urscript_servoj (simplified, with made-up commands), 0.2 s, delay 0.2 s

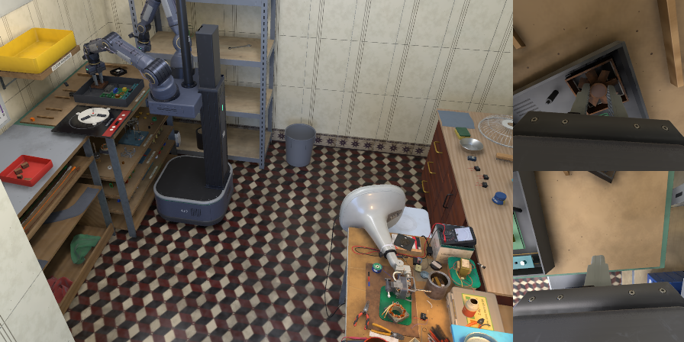R joints -19 20 -38 128 -11 21 -8, 369 -288 131, 17 0 -99, 1 -100 0, 0. L joints -27 85 -3 37 -16 67 5, 602 -99 47, 1 0 -100, -49 -87 0, 28. Torso joints 558. Base. Camera -832 2177 1316, 14 -77 -62, -98 -19 1
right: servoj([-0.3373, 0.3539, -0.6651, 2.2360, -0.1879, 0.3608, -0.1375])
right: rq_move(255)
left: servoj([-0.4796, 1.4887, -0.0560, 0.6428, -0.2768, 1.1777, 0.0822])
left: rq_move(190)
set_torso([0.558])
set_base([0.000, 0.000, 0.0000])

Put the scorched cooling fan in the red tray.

right: servoj([-0.3402, 0.3524, -0.6672, 2.2381, -0.1895, 0.3601, -0.1355])
right: rq_move(254)
left: servoj([-0.4936, 1.3431, -0.0602, 0.8404, -0.2793, 1.1290, 0.1011])
left: rq_move(255)
set_base([0.000, 0.000, -0.0002])
